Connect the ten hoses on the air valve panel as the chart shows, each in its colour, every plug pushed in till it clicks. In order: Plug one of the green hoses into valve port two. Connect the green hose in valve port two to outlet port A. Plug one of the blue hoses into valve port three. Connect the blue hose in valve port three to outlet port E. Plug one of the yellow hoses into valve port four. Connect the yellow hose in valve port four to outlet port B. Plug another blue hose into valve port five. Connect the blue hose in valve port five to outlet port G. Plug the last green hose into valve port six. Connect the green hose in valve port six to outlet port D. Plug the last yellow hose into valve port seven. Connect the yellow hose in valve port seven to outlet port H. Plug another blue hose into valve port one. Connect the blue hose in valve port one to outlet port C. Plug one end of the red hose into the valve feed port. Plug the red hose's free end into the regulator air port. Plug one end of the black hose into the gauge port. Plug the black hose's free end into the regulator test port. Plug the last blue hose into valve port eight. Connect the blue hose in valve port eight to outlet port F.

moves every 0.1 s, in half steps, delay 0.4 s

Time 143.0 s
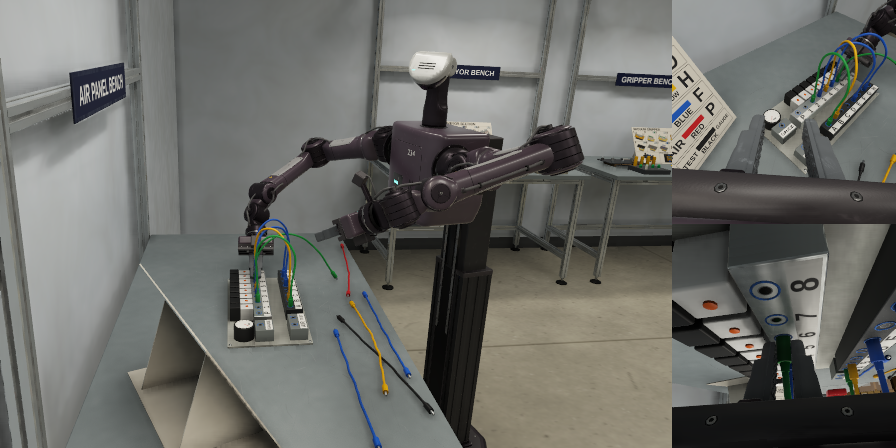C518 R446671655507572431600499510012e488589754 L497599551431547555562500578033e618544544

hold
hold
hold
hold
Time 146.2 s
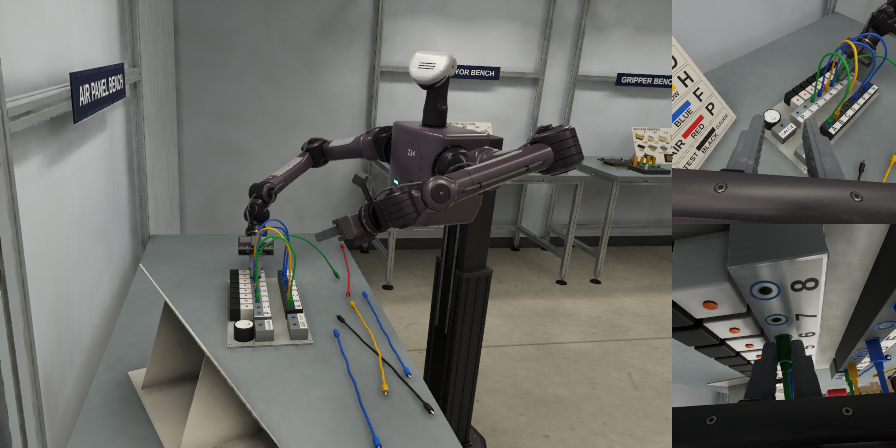C518 R446671655507572431600499510012e488589754 L497599551431547555562500578033e618544544

hold
hold
hold
hold
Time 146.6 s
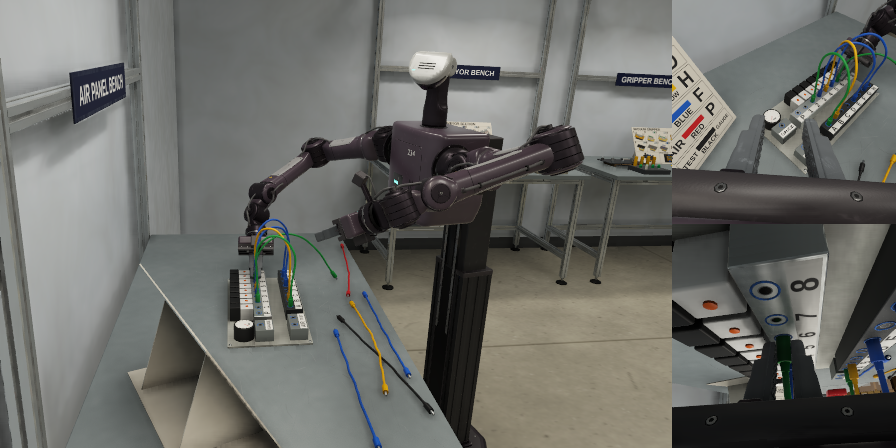C518 R446671655507572431600499510012e488589754 L497599551431547555562500578033e618544544

hold
hold
hold
hold
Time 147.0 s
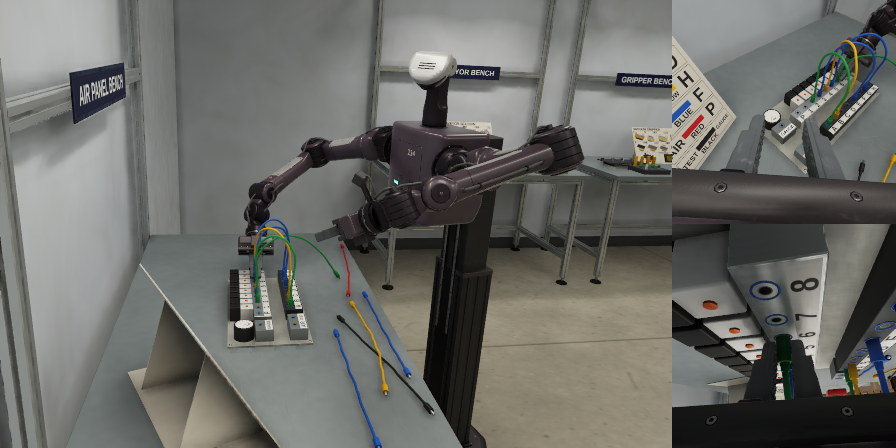C518 R446671655507572431600499510012e488589754 L497599551431547555562500578033e618544544

hold
hold
hold
hold
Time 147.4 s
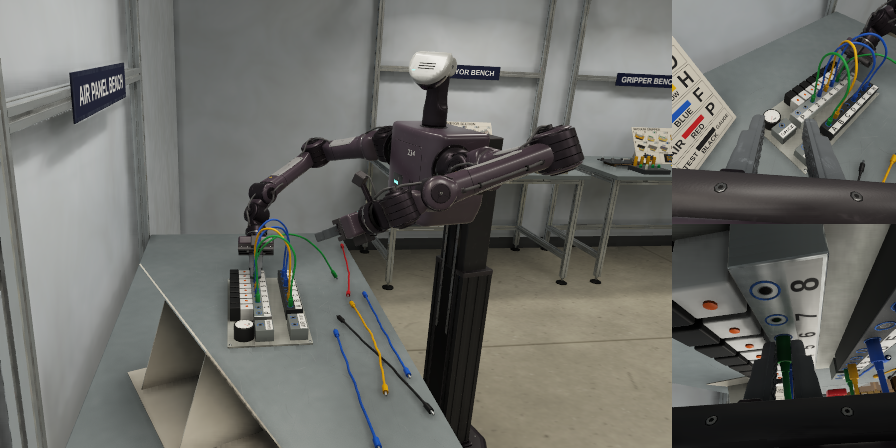C518 R446671655507572431600499510012e488589754 L497599551431547555562500578033e618544544

hold
hold
hold
hold
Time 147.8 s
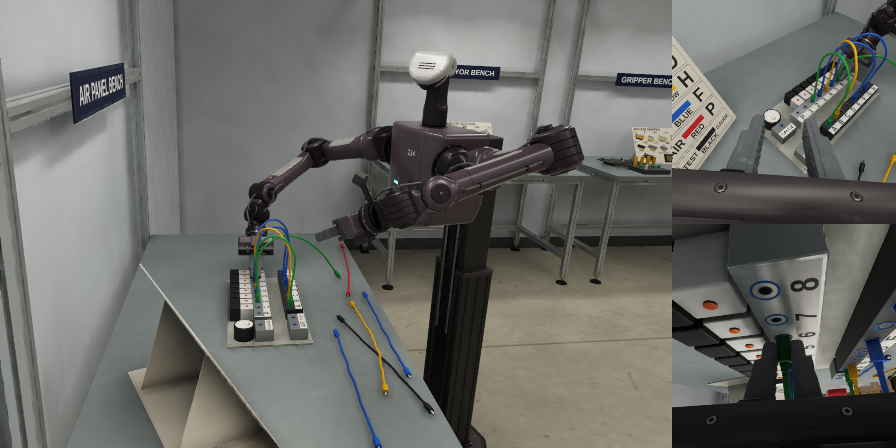C518 R446671655507572431600499510012e488589754 L497599551431547555562500578033e618544544

hold
hold
hold
hold
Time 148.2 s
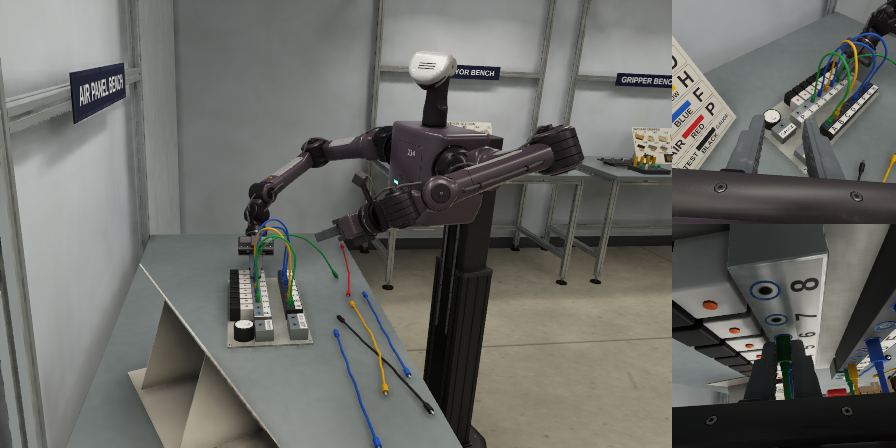C518 R446671655507572431600499510012e488589754 L497599551431547555562500578033e618544544

hold
hold
hold
hold
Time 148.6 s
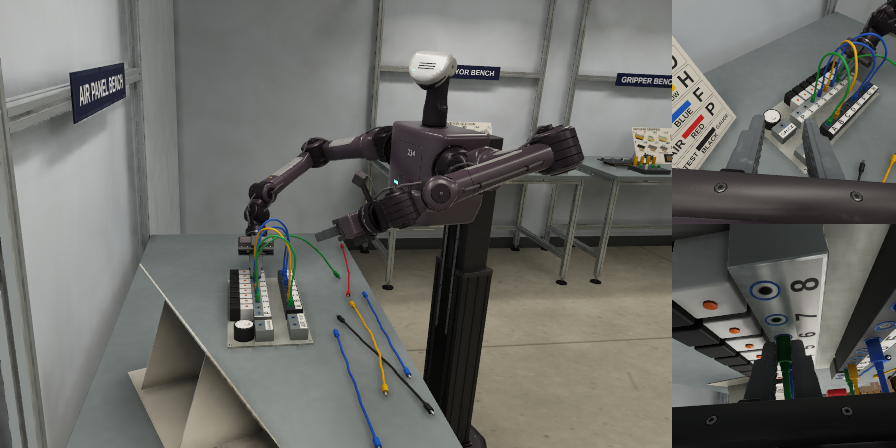C518 R446671655507572431600499510012e488589754 L497599551431547555562500578033e618544544

hold
hold
hold
hold
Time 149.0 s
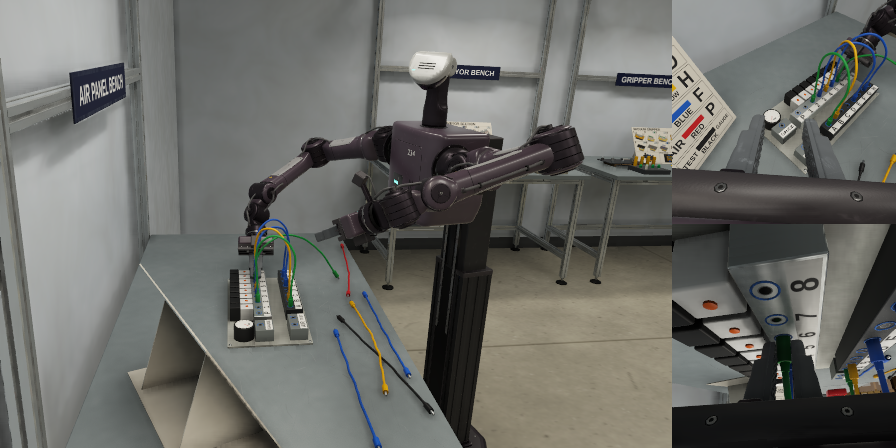C518 R446671655507572431600499510012e488589754 L497599551431547555562500578033e618544544

hold
hold
hold
hold
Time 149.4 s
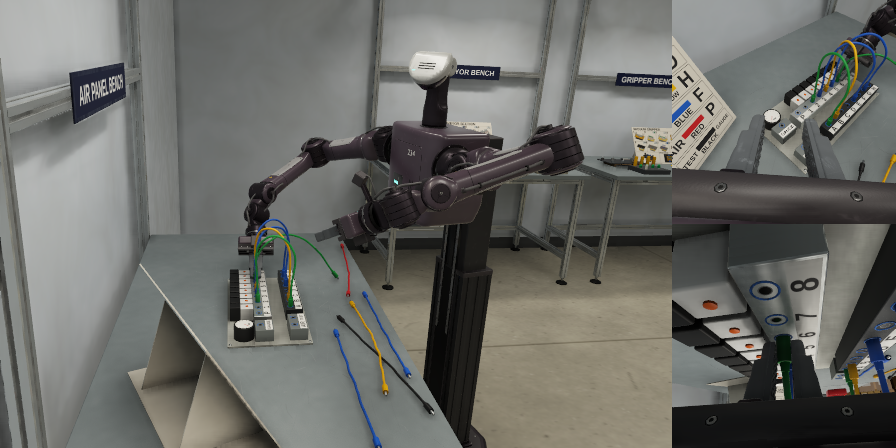C518 R446671655507572431600499510012e488589754 L497599551431547555562500578033e618544544

hold
hold
hold
hold
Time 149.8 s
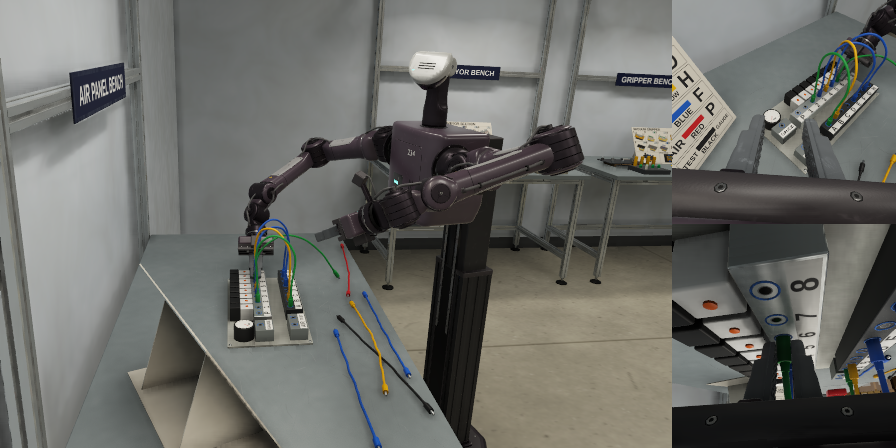C518 R446671655507572431600499510012e488589754 L497599551431547555562500578033e618544544

R503500501
R503496501502500499514
R503494501502500499512
hold
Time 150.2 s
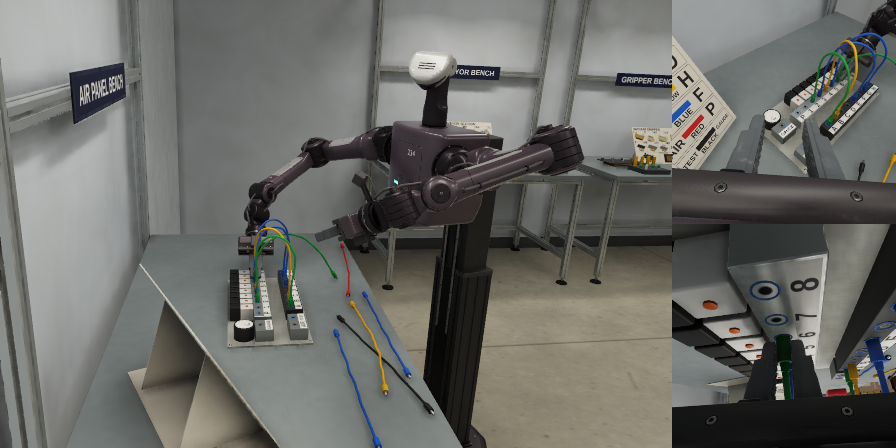C518 R446671655507572431600499510012e488589754 L497599551431547555562500578033e618544544

hold
R501496504
R501488510
R498476521
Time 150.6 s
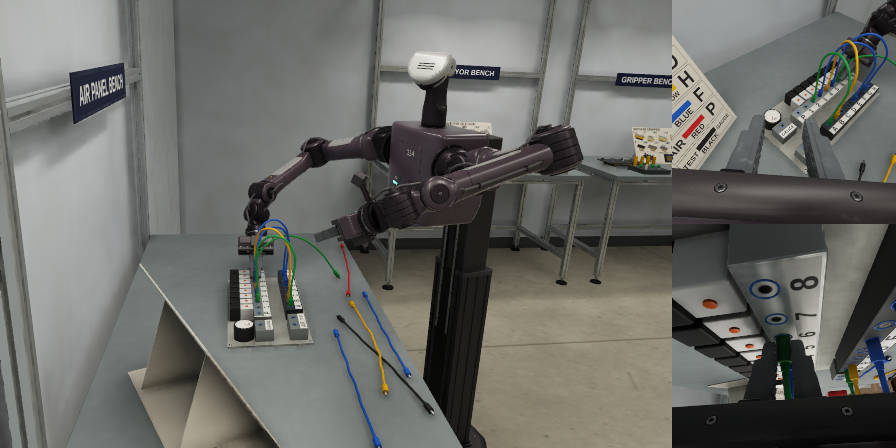C518 R446670655508573432600499510026e488589754 L497599551431547555562499578033e618544544

R498460534
R500450546
R511460555
R529480560501496496500
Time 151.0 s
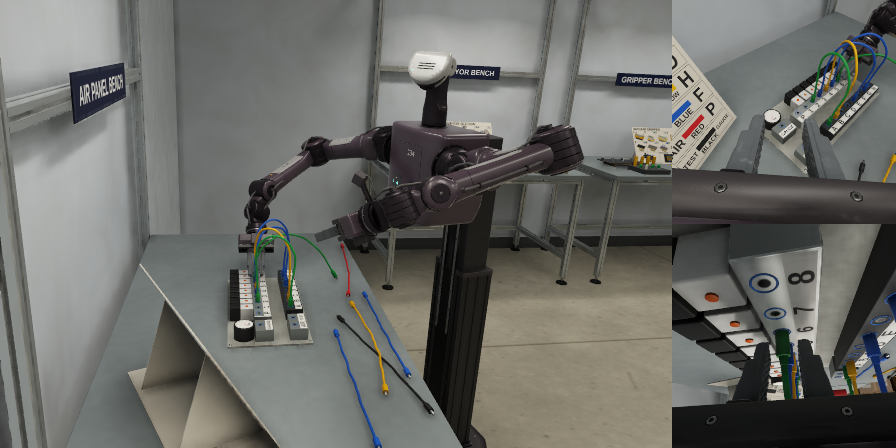C518 R446667658508573432600499510024e489587756 L497599551431547555562499578033e618544544

R556506564509496481500e518482524
R579524565517496467509
R594524560523498461500
R601516556525500461500
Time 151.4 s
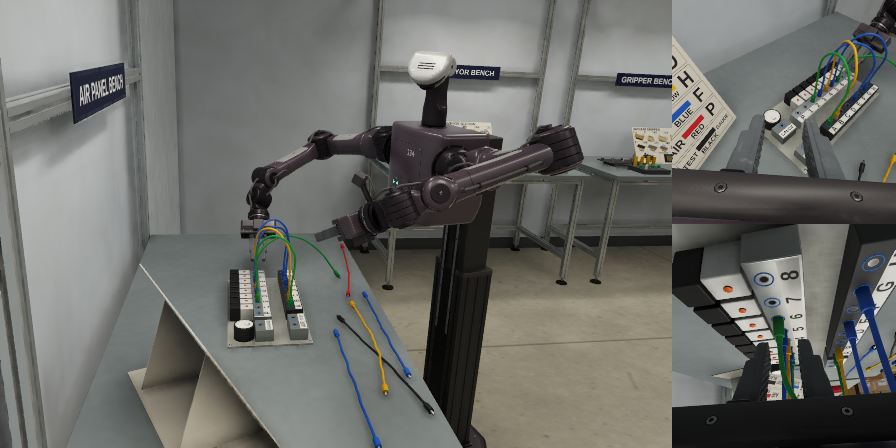C518 R449660668509573432599498511024e495582765 L497599551431547555562500578033e618544544

R603506556527502464500
R605498555526502469500
R605490553523502474500
R600488550519502479500
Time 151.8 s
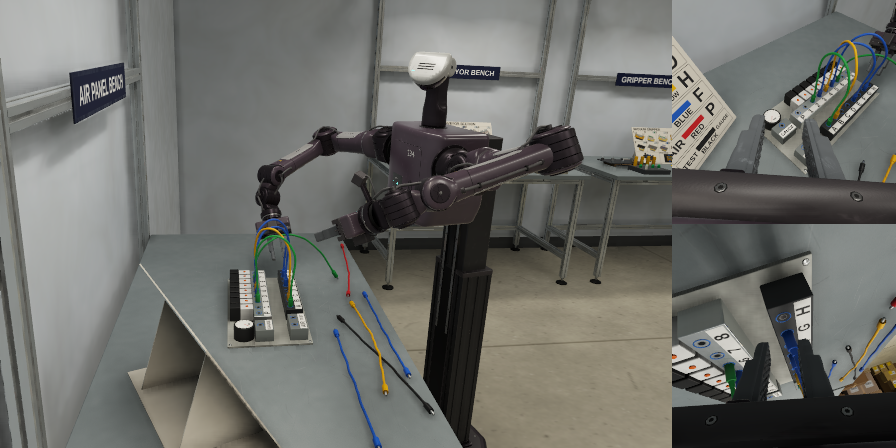C518 R468664682530577444595470509024e499580768 L497599551431547555562499578033e618544544

R588494541513502488500
R577502532509502495500
R556514518504500499500
R533520506
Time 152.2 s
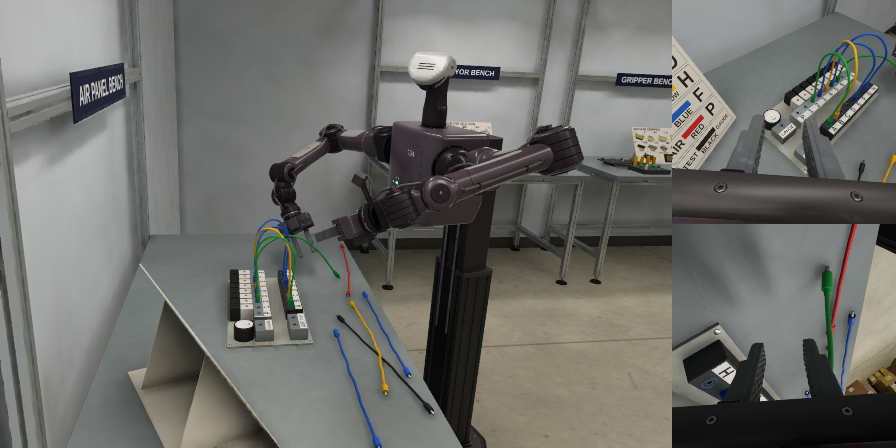C518 R490663693544579457587451500033e506578775 L497599551431547555562500578033e618544544

R515514502
hold
hold
hold
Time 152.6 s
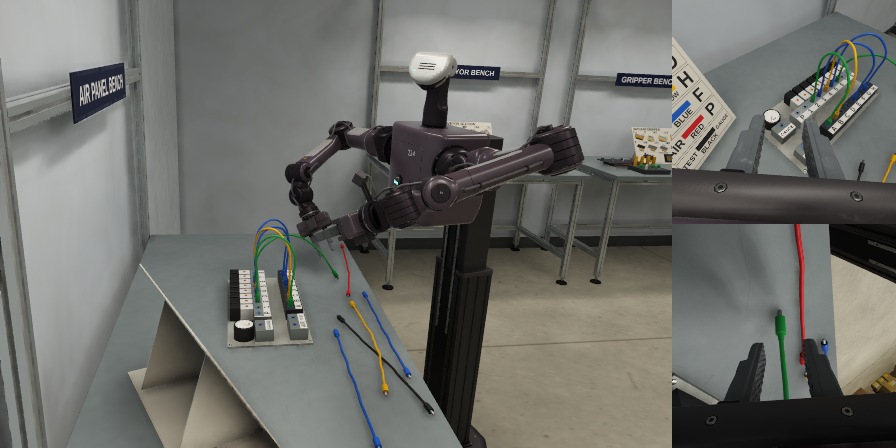C518 R503665698545579459586449497033e512576779 L497599551431547555562500578033e618544544

hold
hold
hold
hold
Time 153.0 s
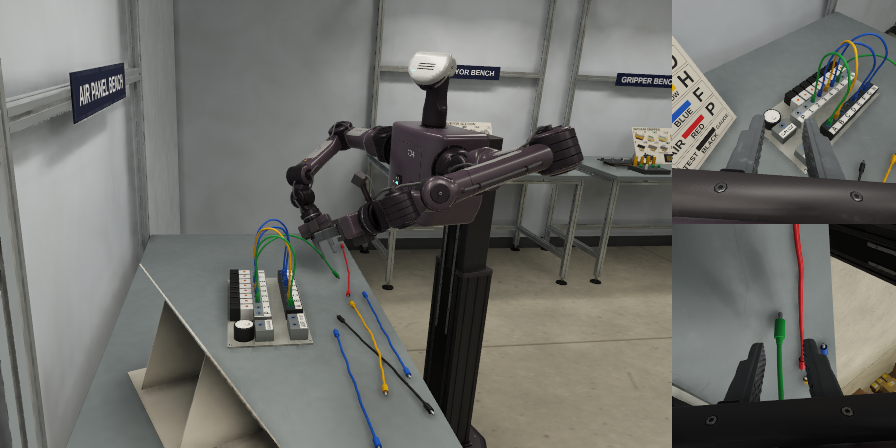C518 R503666698546579459586449497033e512576779 L497599551431547555562499578033e618544544

hold
hold
hold
hold
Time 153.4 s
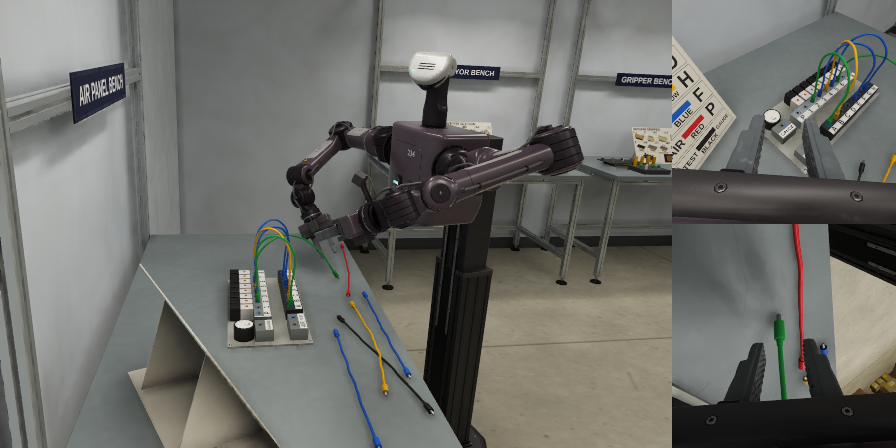C518 R503666698546579459586449497033e512576779 L497599551431547555562500578033e618544544

hold
hold
hold
hold
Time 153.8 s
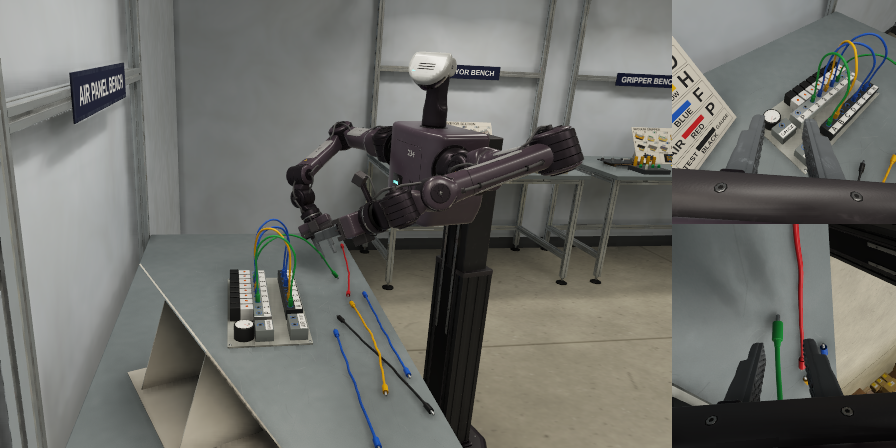C518 R503666698546579459586449497033e512576779 L497599551431547555562499578033e618544544

hold
hold
hold
hold
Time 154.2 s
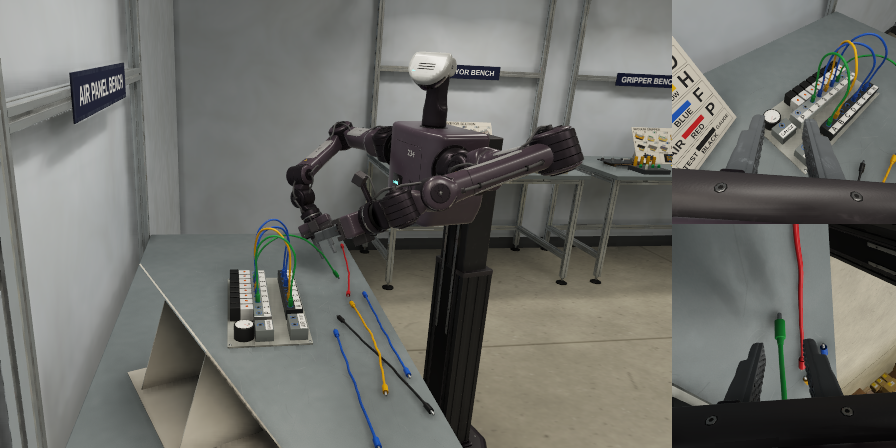C518 R503666698546579459586449497033e512576779 L497599551431547555562500578033e618544544

hold
hold
hold
hold
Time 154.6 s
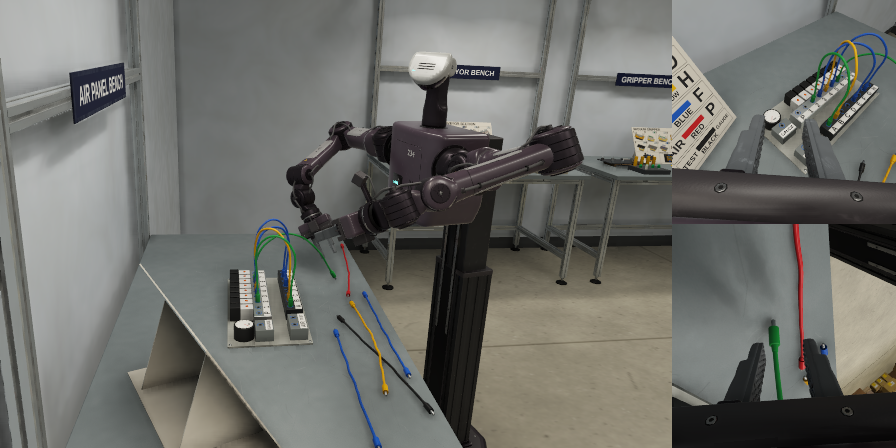C518 R503666698546579459586449497033e512576779 L497599551431547555562499578033e618544544

hold
hold
hold
hold
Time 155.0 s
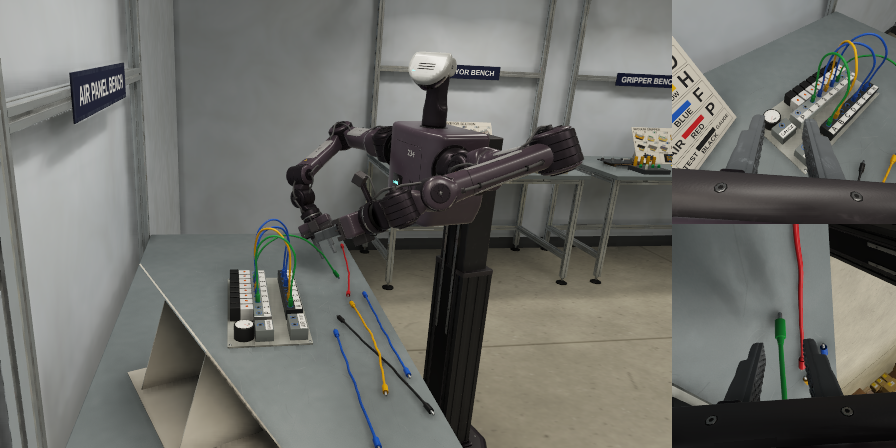C518 R503666698546579459586449497033e512576779 L497599551431547555562499578033e618544544

hold
hold
hold
hold
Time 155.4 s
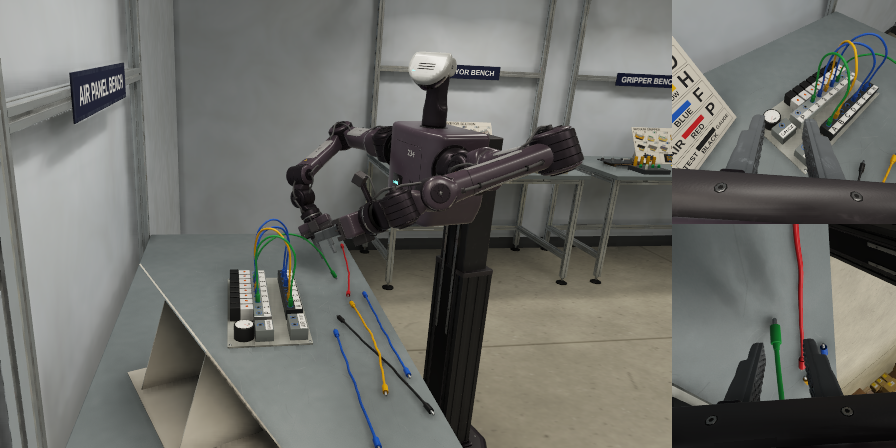C518 R503666698546579459586449497033e512576779 L497599551431547555562499578033e618544544

hold
hold
hold
hold
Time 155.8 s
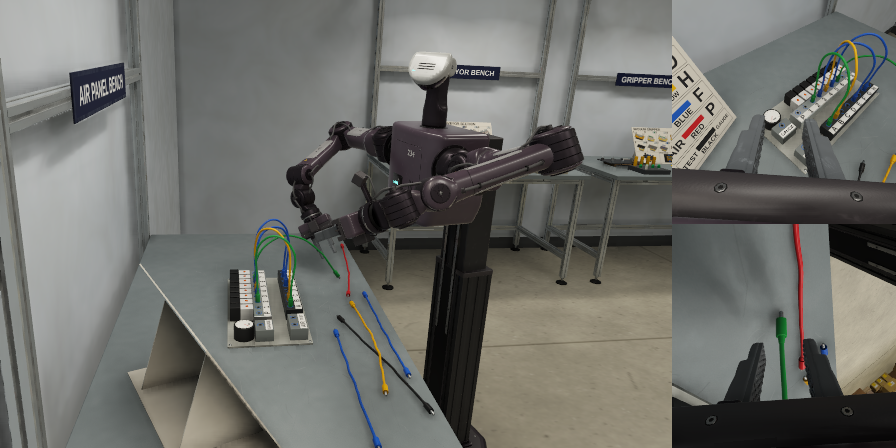C518 R503666698546579459586449497033e512576779 L497599551431547555562499578033e618544544

hold
hold
hold
hold
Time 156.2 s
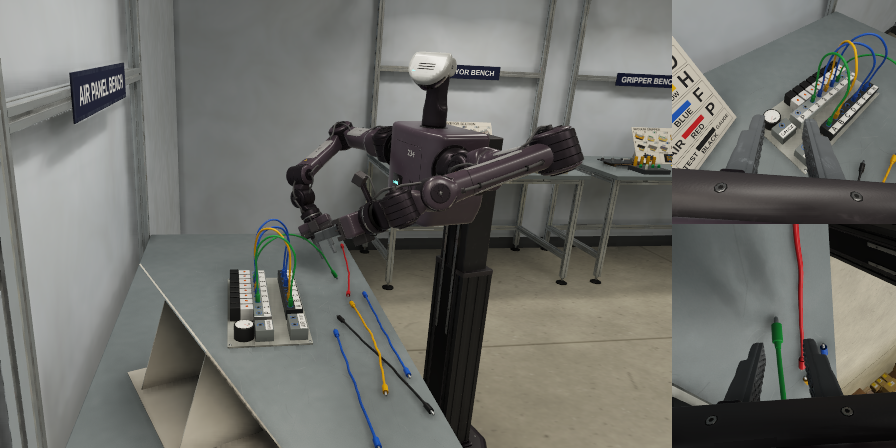C518 R503666698546579459586449497033e512576779 L497599551431547555562499578033e618544544

hold
hold
hold
hold
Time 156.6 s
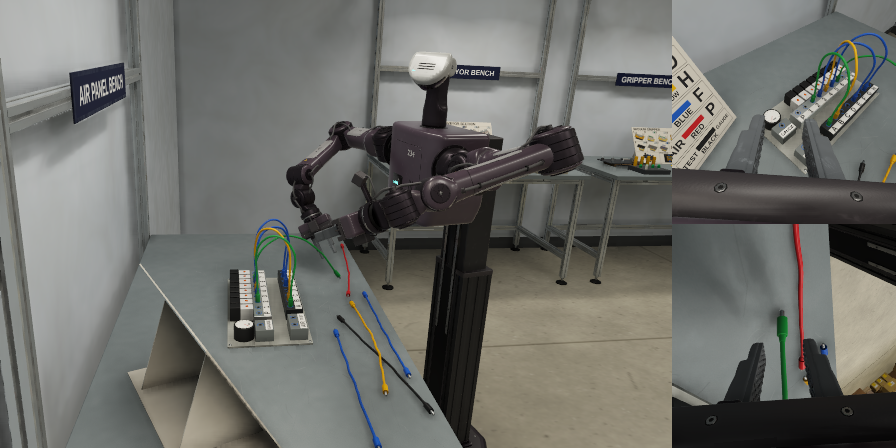C518 R503666698546579459586449497033e512576779 L497599551431547555562499578033e618544544

hold
hold
hold
hold
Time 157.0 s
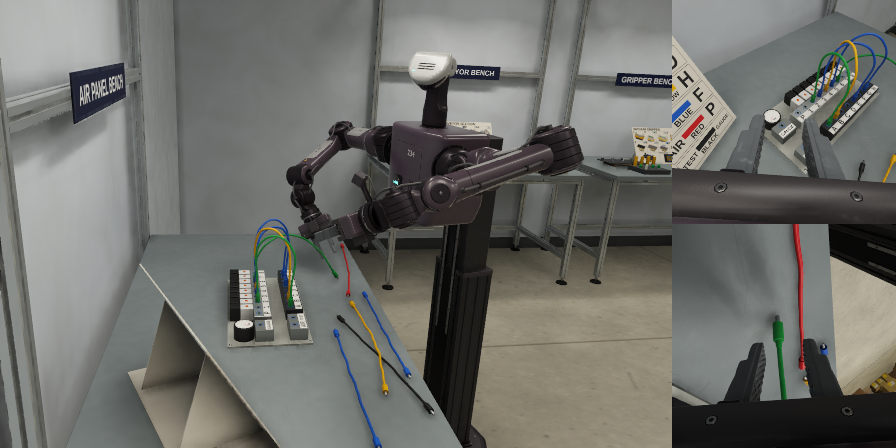C518 R503666698546579459586449497033e512576779 L497599551431547555562499578033e618544544

hold
hold
hold
hold
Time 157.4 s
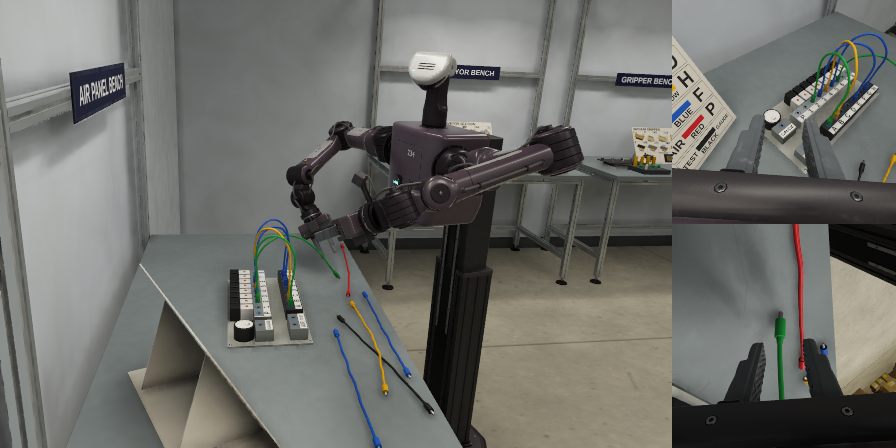C518 R503666698546579459586449497033e512576779 L497599551431547555562499578033e618544544

hold
hold
hold
hold
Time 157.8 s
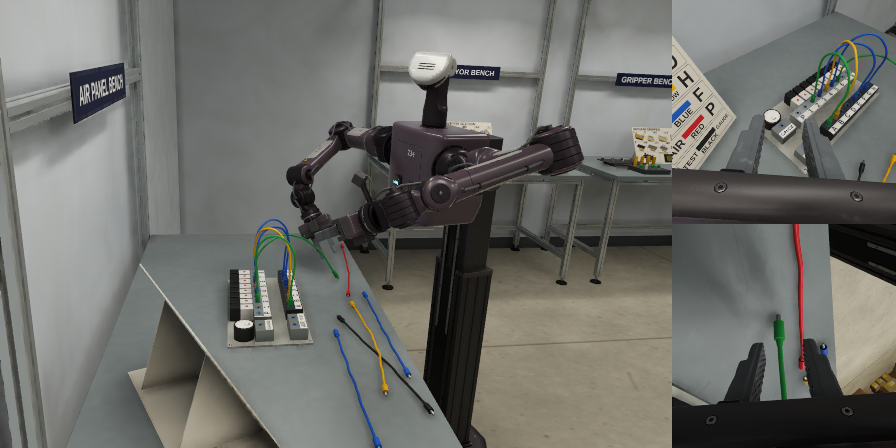C518 R503666698546579459586449497033e512576779 L497599551431547555562499578033e618544544

hold
hold
hold
hold
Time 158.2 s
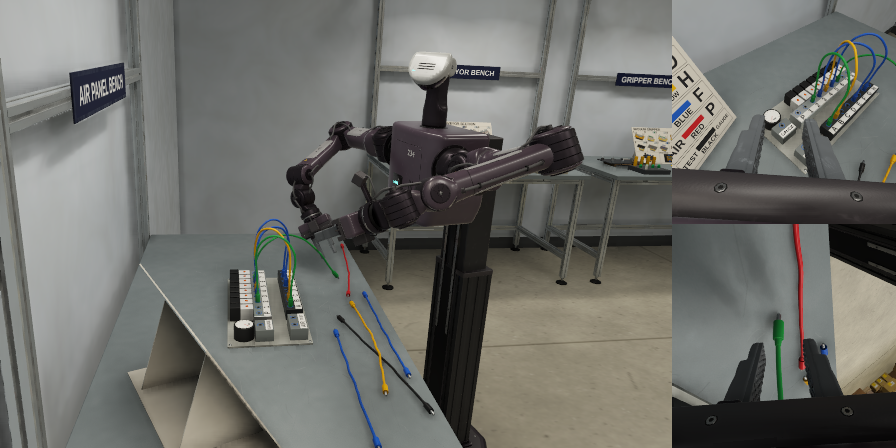C518 R503666698546579459586449497033e512576779 L497599551431547555562499578033e618544544

hold
hold
hold
hold
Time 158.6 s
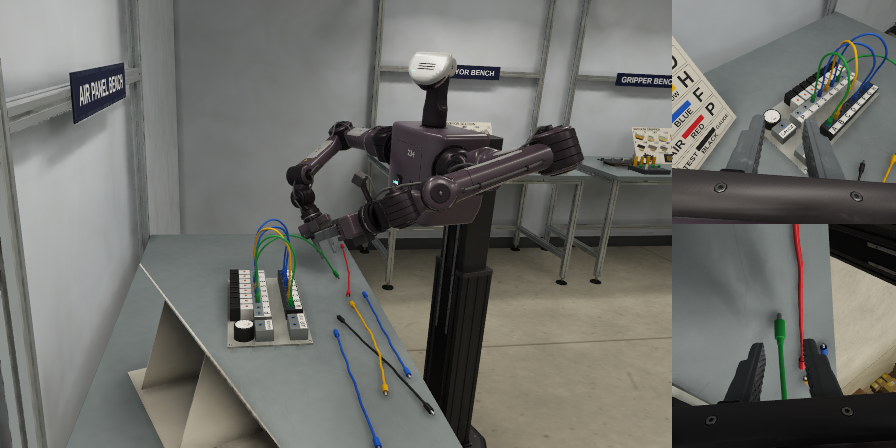C518 R503666698546579459586449497033e512576779 L497599551431547555562499578033e618544544

hold
hold
hold
hold
